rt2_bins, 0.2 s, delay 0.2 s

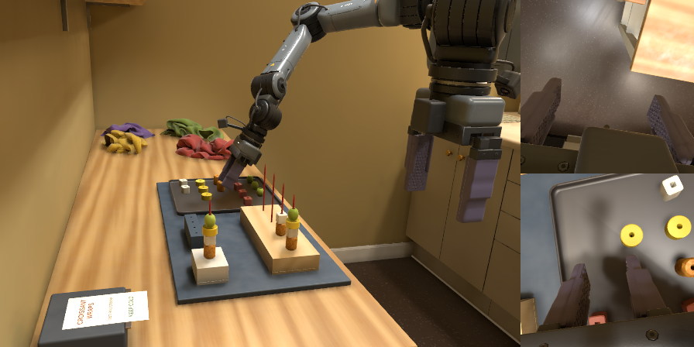R 503 -347 80, 50 0 -87, 0 -100 0, 40. L 390 372 293, 0 0 -100, 0 -100 0, 94. Base. Camera 746 806 471, -27 -92 -30, -96 27 4

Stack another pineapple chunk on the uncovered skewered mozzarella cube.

0 139 120 127 128 128 128 147 128 128 128 128 128 128 0 128 128 128
